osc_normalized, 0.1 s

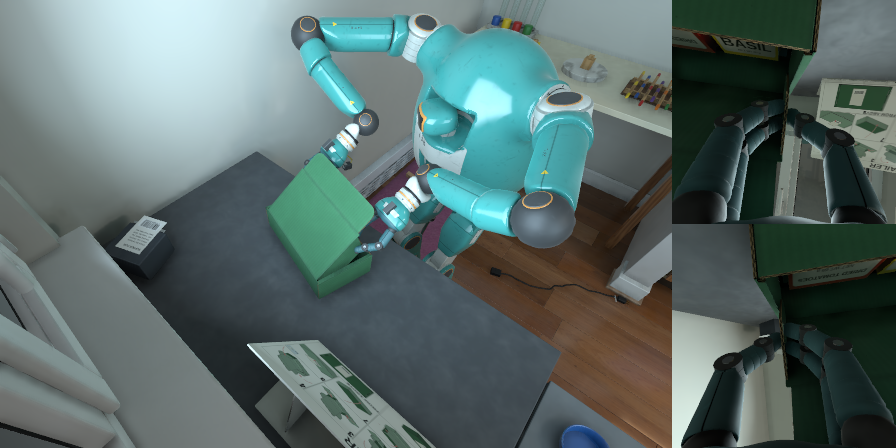R 494 -130 129, 84 -1 -54, 6 100 7, 0, tips 0 -8 145, 12 6 146, -12 7 146. L 493 137 131, 85 1 -52, -6 100 -8, 0, tips 0 9 146, 12 -6 145, -12 -7 147. Base. Camera 816 551 838, -34 -54 -77, -85 53 1

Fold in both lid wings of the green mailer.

[0.021, -0.002, 0.040, -0.004, 0.090, 0.006, 1.00, 0.000, 0.000, 0.000, 0.000, 0.000, 0.000, 0.000, 0.000, 0.000, 0.024, 0.002, 0.041, 0.006, 0.093, -0.014, 1.00, 0.000, 0.000, 0.000, 0.000, 0.000, 0.000, 0.000, 0.000, 0.000, 0.000, 0.000, 0.000]
